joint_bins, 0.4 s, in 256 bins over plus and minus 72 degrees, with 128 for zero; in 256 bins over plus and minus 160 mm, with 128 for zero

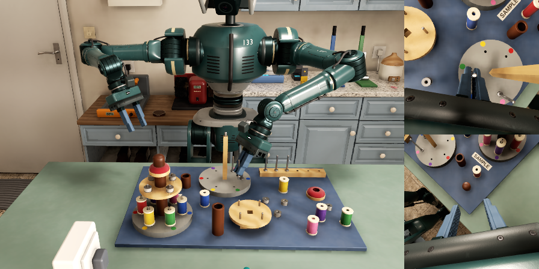R joints 116 91 -114 124 -77 67 -24, 382 -314 190, 27 39 -88, 82 -57 0, 45. L joints 94 30 -112 101 -99 40 16, 488 16 86, 24 -43 -87, -87 -50 0, 5. Torso joints 467. Base. Camera 1435 -65 643, -91 -3 -42, -3 100 -1

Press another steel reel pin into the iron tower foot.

128 128 128 128 128 128 128 105 124 124 128 123 126 126 129 0 128 128 128 128
